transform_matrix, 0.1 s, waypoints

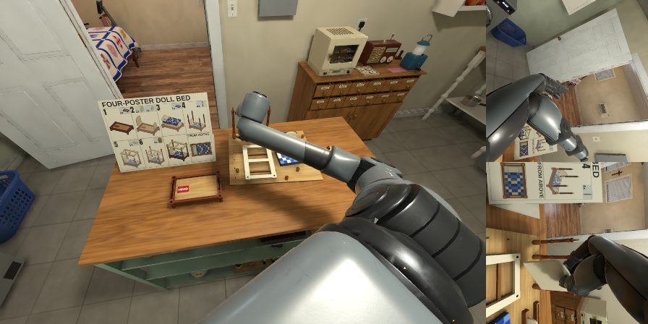R 599 -400 200, 11 -60 -79, 98 17 0, 0, tips 16 38 123, 24 54 125, 6 54 124, -13 42 56. L 431 153 630, 67 -73 13, -71 -59 38, 96, tips 17 13 122, 29 -106 123, 6 -107 125, -18 -107 121. Base. Head -33 50. Camera 115 -42 660, 54 -35 -76, -54 -84 0
right matrix: -0.137 0.985 0.107 0.599 0.779 0.174 -0.602 -0.400 -0.612 0.001 -0.791 0.200; gripper: 0.000; thumb: 0.016 0.038 0.123; index: 0.024 0.054 0.125; middle: 0.006 0.054 0.124; ring: -0.013 0.042 0.056
left matrix: 0.204 -0.710 0.675 0.431 0.351 -0.590 -0.727 0.153 0.914 0.385 0.129 0.630; gripper: 0.096; thumb: 0.017 0.013 0.122; index: 0.029 -0.106 0.123; middle: 0.006 -0.107 0.125; ring: -0.018 -0.107 0.121
base: 0.000 0.000 0.000
head: -0.572 0.868

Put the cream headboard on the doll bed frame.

right matrix: -0.217 0.964 0.157 0.598 0.759 0.267 -0.594 -0.366 -0.614 -0.009 -0.789 0.197; thumb: 0.020 0.062 0.112; index: 0.023 0.040 0.119; middle: 0.006 0.043 0.119
left matrix: 0.203 -0.710 0.675 0.431 0.351 -0.590 -0.727 0.153 0.914 0.385 0.129 0.630
head: -0.569 0.868
